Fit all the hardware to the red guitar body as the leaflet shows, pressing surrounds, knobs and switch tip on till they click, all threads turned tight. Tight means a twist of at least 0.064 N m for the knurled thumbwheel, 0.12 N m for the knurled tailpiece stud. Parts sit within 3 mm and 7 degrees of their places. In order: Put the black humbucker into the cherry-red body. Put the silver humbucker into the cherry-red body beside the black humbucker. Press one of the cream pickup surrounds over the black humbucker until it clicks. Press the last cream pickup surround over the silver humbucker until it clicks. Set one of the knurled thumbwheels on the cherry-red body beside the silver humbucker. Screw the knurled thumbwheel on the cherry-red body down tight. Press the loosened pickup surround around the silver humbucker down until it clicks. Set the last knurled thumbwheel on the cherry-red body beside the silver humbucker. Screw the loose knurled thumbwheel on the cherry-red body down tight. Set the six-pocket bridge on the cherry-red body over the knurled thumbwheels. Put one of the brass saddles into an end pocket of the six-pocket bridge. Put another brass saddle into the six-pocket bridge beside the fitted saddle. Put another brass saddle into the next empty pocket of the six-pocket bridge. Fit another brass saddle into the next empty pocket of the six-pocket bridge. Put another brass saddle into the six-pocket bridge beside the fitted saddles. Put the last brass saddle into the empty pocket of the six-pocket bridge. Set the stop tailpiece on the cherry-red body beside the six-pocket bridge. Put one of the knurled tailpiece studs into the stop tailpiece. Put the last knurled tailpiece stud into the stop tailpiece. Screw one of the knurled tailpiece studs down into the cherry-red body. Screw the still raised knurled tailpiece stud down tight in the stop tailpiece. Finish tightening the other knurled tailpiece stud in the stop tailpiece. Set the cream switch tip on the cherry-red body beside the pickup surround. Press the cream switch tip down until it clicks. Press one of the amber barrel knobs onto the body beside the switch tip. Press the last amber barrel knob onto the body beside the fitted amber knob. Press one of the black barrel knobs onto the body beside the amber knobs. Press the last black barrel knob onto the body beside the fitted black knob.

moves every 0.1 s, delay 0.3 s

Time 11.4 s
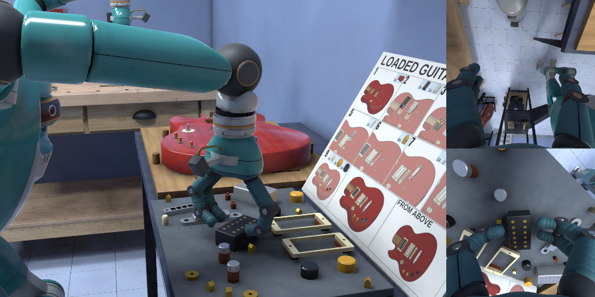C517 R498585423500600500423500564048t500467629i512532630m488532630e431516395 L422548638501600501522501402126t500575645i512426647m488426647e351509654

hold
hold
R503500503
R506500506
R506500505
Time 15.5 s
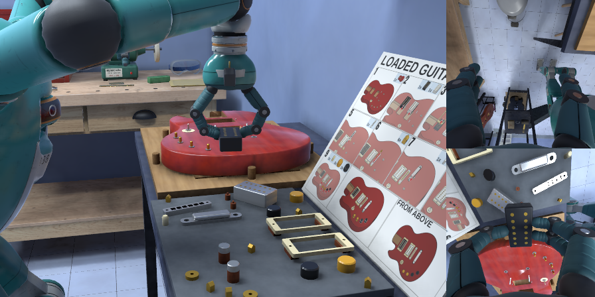C517 R497562471500600499400500492033t500474629i512524631m488524630e452514411 L422548638501600501522501402126t500575645i512426647m488426647e351509654

R497495549500471501500e521496537
R496496549500472501500
R496497549501472500500
R497499549501471500500
R497500549500471500500
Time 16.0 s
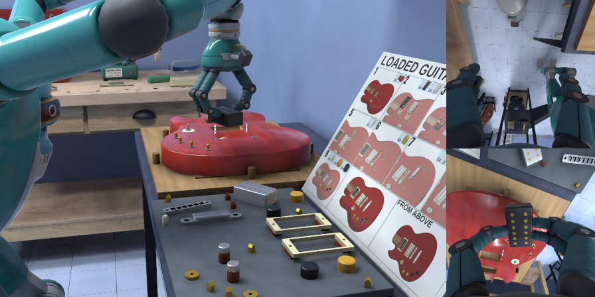C517 R495559498500600499419499441033t500474629i512524631m488524630e465513429 L422548638501600501522501402126t500575645i512426647m488426647e351509654

R497501551500471500500
R496501552500471500500
R496502553500472500500
R496503554501473500500
R496505553501474500500e498499550
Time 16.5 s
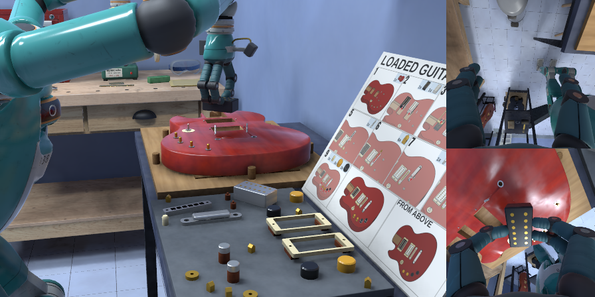C517 R493559525500600499462499407033t500474629i512524631m488524630e473514453 L422548638501600501522501402126t500575645i512426647m488426647e351509654

R496505550500476499500e493500548
R497507543500481499500
R497510534501486500500
R499513522501491500500
R500513512500495500500
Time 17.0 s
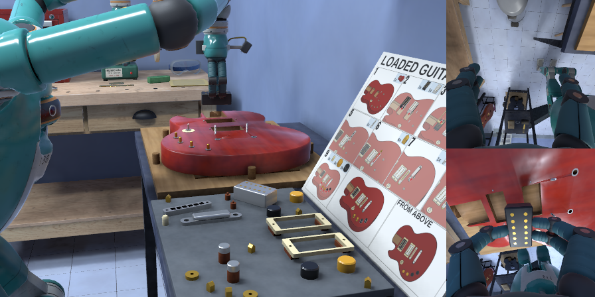C517 R491561553500600499510499400033t500474629i512524631m488524630e472515481 L422548638501600501522501402126t500575645i512426647m488426647e351509654

R500510505
R500506501
R500503500501500499500
hold
R500499499
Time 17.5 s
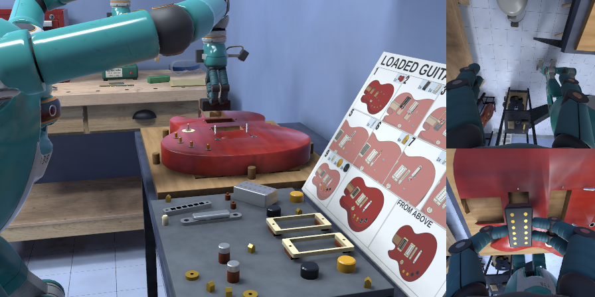C517 R490567562500600499522499402033t500474629i512524631m488524630e470519492 L422549638501600501522501402126t500575645i512426647m488426647e351509654

hold
hold
hold
R505504502500501500500
R509509503
R507511502500501501500
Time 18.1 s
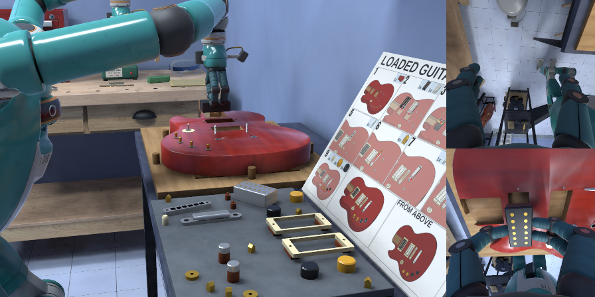C517 R490568562501600500522500402033t500474629i512524631m488524630e470519491 L422548638501600501522501402126t500575645i512426647m488426647e351509654

R503510501
R501507501
R500505500500500499500
R500503500
hold
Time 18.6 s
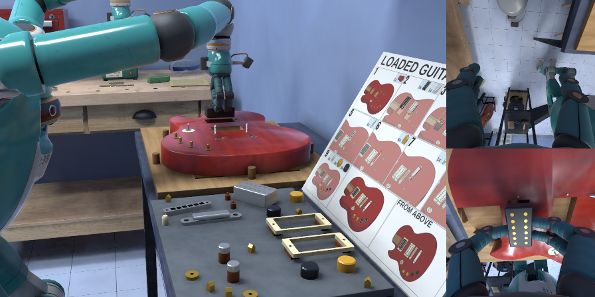C517 R493572563500600500520500402033t500474629i512524631m488524630e470522493 L422549638501600501522501402126t500575645i512426647m488426647e351509654

R500500500
hold
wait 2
R500502500t500507498i500493497m500493497
R500505500
R500507500
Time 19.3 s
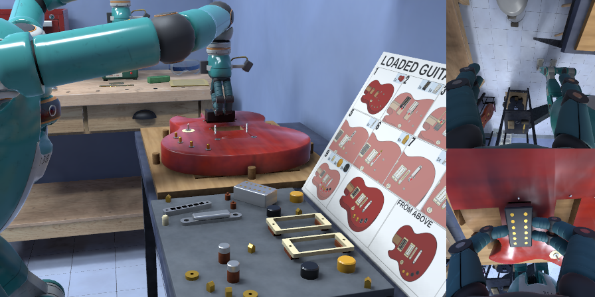C517 R493574563500600500520500402033t500474629i512524631m488524630e470522493 L422548638501600501522501402126t500575645i512426647m488426647e351509654

R500508500
R500508500
R500506500
hold
hold
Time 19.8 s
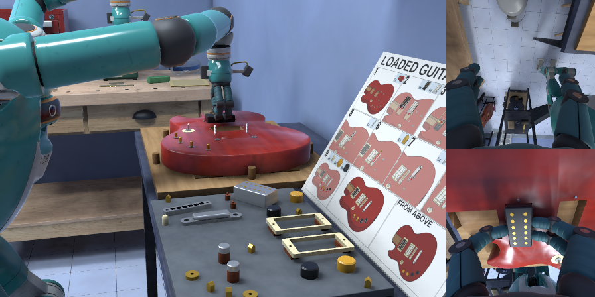C517 R493577563500600500520500402033t500473630i512523630m488523630e471524492 L422548638501600501522501402126t500575645i512426647m488426647e351509654

hold
R500501501t500504499i500497499m500497499
Rt500501500i500499500m500499500
R499500501t500498500i500501500m500501500
Rt500497500i500502500m500502500
Rt500496500i500504500m500504500
Rt500495500i500506500m500506500
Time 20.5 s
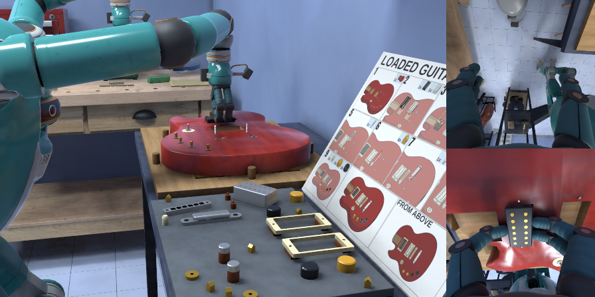C517 R493578563501600500520500402035t500473630i512524631m488524631e471525493 L422548638501600501522501402126t500575645i512426647m488426647e351509654

hold
hold
Ri500502500m500502500
hold
hold
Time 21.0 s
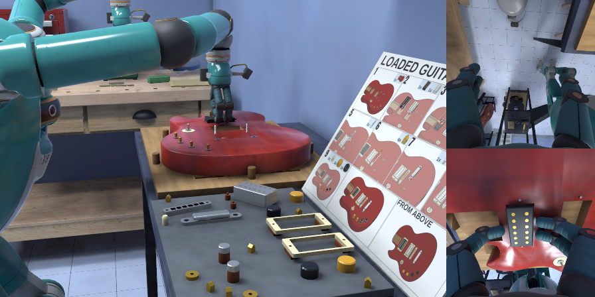C517 R493578563500600500520500402047t500467630i512531631m488531631e471525493 L422548638501600501522501402126t500575645i512426647m488426647e351509654

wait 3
R500495500
R500487500
R501480496500501500500
R502477491500502500500
R503479481500504500500
R504484471500506500500
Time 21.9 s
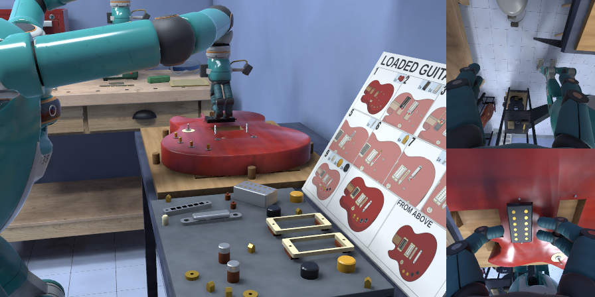C517 R493574563500600500520500402049t500466630i512532631m488532631e470523493 L422548638501600501522501402126t500575645i512426647m488426647e351509654

R506490460500508501500
R508494452500511501500
R508495448500513500500
R508496447500514500500
R508498447500514501500
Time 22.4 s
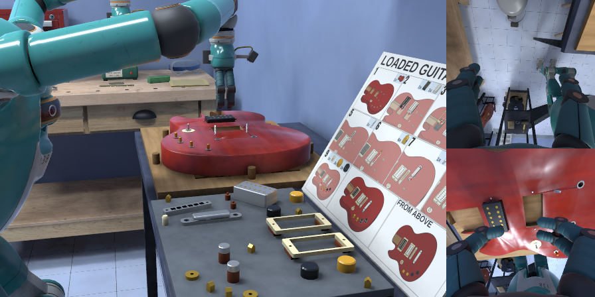C517 R495566548500600500509500400049t500466630i512532631m488532631e473518481 L422549638501600501522501402126t500575645i512426647m488426647e351509654

R508499446499515501500
R508499446499515500500
R508501446500515500500e490497455
R508502446500515500500e486496457
R508502447500515501500
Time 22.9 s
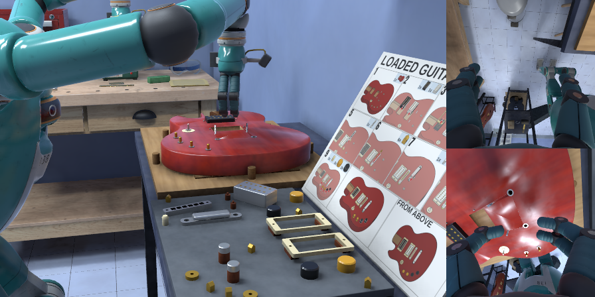C517 R500564519500600500482500402049t500466630i512532631m488532631e474518453 L422548638501600501522500402126t500575645i512426647m488426647e351509654

R508505447499515501500
R508507447499514500500
R507511449500513500500
R507515452500512500500
R506519457500510500500
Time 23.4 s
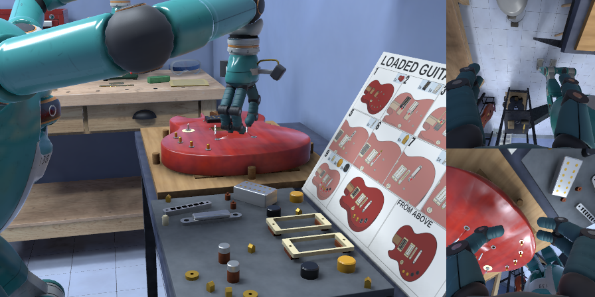C517 R504566489500600500455500411049t500466630i512532631m488532631e466518430 L422548638501600501522500402126t500575645i512426647m488426647e351510654

R505522463500507500500
R504521473499505500500
R503517483499503500500
R501512492
R500508497
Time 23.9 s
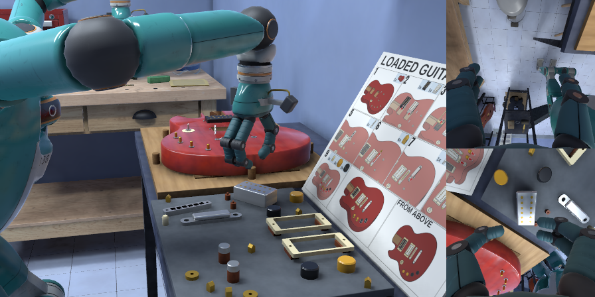C517 R508576466500600500439500421049t500466630i512532631m488532631e457521414 L422548638501600501522501402126t500575645i512426647m488426647e351510654

R500505500
hold
hold
R500500500
R501505501
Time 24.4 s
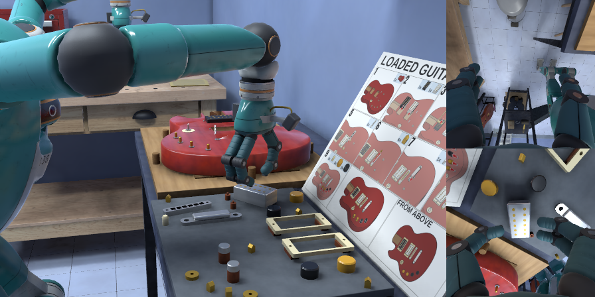C517 R509581463500600500438500422049t500466630i512532631m488532631e455523412 L422548638501600501522501402126t500575645i512426647m488426647e351510654

R501511501
R500512500
R500510500
R500507500
R500504500
R500503500e501498500
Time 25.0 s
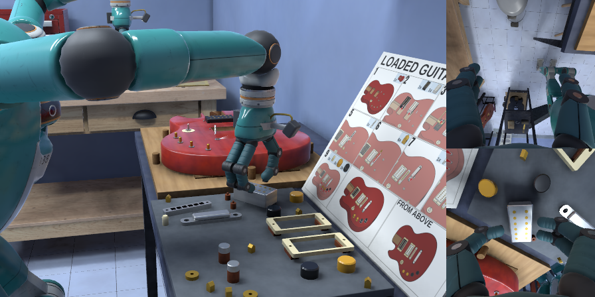C517 R509584463500600500438500422049t500466630i512532631m488532631e456524412 L422549638501600501522501402126t500575645i512426647m488426647e351510654

Re500498500
hold
hold
hold
Rt500505500i500495500m500495500
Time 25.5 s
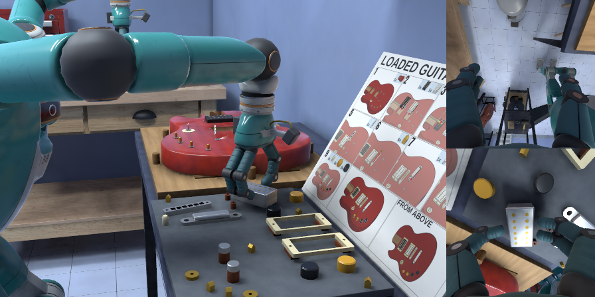C517 R509587463500600500438500422049t500466630i512532631m488532631e456524412 L422548638501600501522501402126t500575645i512426647m488426647e351509654

hold
Ri500495500m500495500
Rt500506500i500495500m500495500
Ri500495500m500495500
Ri500495500m500495500
Rt500500499i500499499m500499499
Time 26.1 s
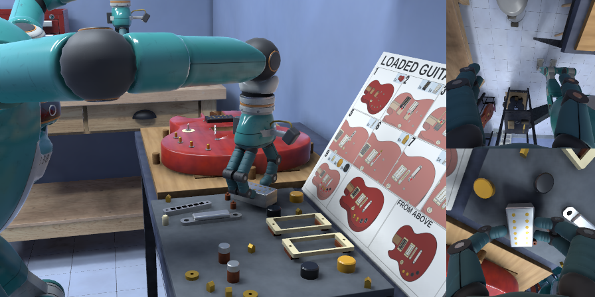C517 R509587463500600500438500422039t500471630i512527631m488527631e456524412 L422548638501600501522501402126t500575645i512426647m488426647e351509654

Rt500503497i500497498m500497498
Rt500507496i500494497m500494497
hold
Rt500508498i500493498m500493498
hold
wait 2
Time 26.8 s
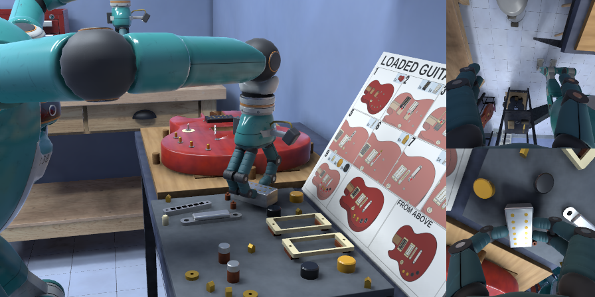C517 R509587463500600500438500422034t500474629i512524630m488524630e456524412 L422548638501600501522501402126t500575645i512426647m488426647e351509654

R500494500
R500487500
R501478501
R500471502
R499468510500498500500
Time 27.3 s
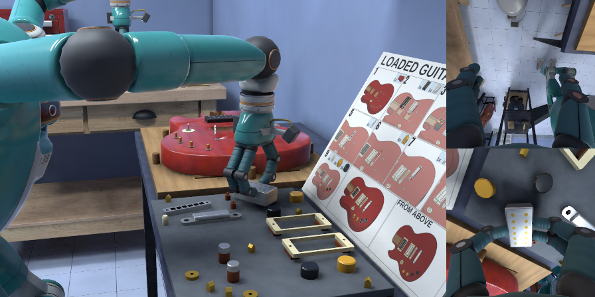C517 R509585463500600500438500422033t500474630i512524631m488524631e456524412 L422548638501600501522501402126t500575645i512426647m488426647e351509654

R497468518500496500500
R496471529500493500500
R495474538500490500500e515490523
R494479546500487500500e517490528
R493483550500484500500
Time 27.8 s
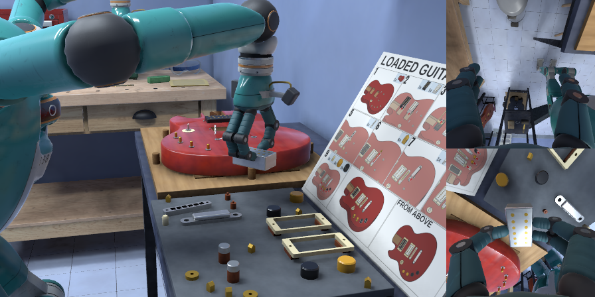C517 R508569469500600500441500419033t500474630i512524631m488524631e457520414 L422548638501600501522501402126t500575645i512426647m488426647e351509654

R493488551500483501500
R493491552500482500500
R493494552500482500500
R492496552500482500500
R493498552501481500500
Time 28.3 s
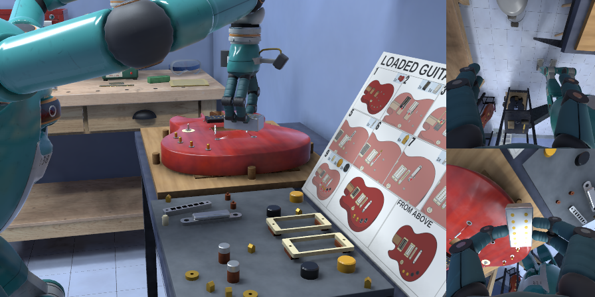C517 R504560494500600500465500406033t500474630i512524631m488524631e466516430 L422548638501600501522501402126t500575645i512426647m488426647e351510654

R493501552501482500500
R493503552500483500500
R493504551500484500500e504498546
R493506544500487500500
R494509536501490500500
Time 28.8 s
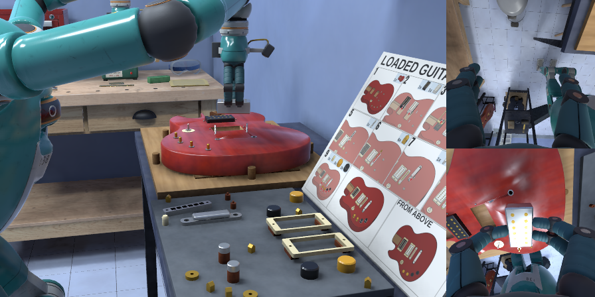C517 R500559523500600500499500400033t500474630i512524631m488524631e473516453 L422548638501600501522501402126t500575645i512426647m488426647e351510654

R496517525501494500500
R498522515500497499500
R500521506500498499500
R500516502
R500511499
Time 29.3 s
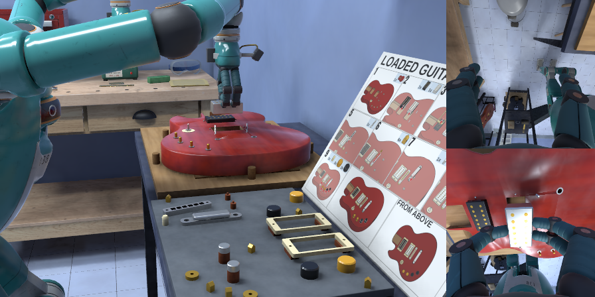C517 R497565543500600500519500402033t500474630i512524631m488524631e474518473 L422549638501600501522501402126t500575645i512426647m488426647e351509654

R500506499
R500502500
hold
hold
hold
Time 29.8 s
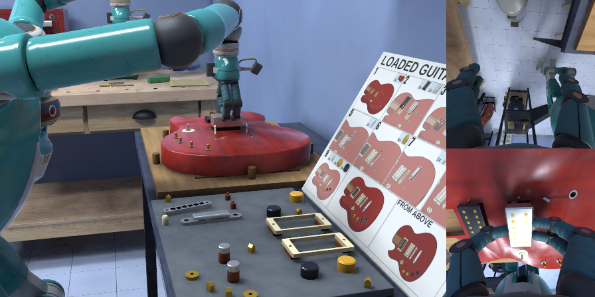C517 R497572543500600500520500402033t500474630i512524631m488524631e475522473 L422548638501600501522501402126t500575645i512426647m488426647e351510654

R500502500
R501506500
R501509500
R500511500
R500510500
R500507500
hold
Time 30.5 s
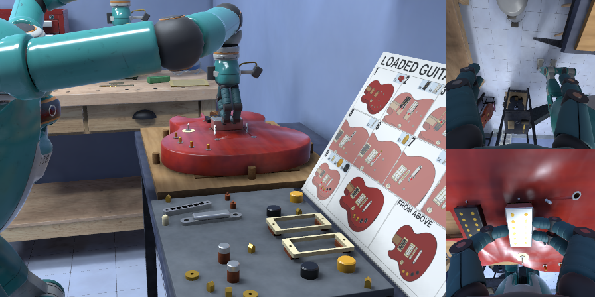C517 R497575544500600500520500402033t500474630i512524631m488524631e475523473 L422548638501600501522501402126t500575645i512426647m488426647e351510654

hold
hold
R500500500t500504498i500497499m500497499
Rt500501500i500499500m500499500
Rt500498500i500501500m500501500
Rt500497500i500503500m500503500
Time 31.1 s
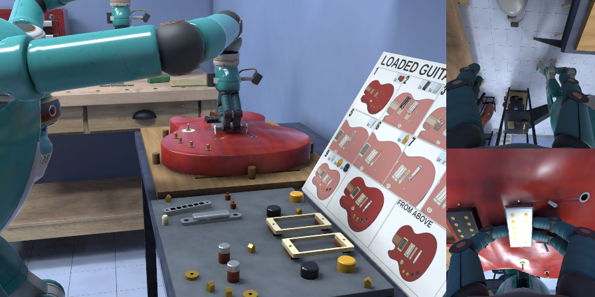C517 R497578544500600500520500402033t500474630i512524631m488524631e475525473 L422548638501600501522501402126t500575645i512426647m488426647e351509654

Rt500496500i500504500m500504500
Rt500493501i500507501m500507501
Rt500495501
hold
hold
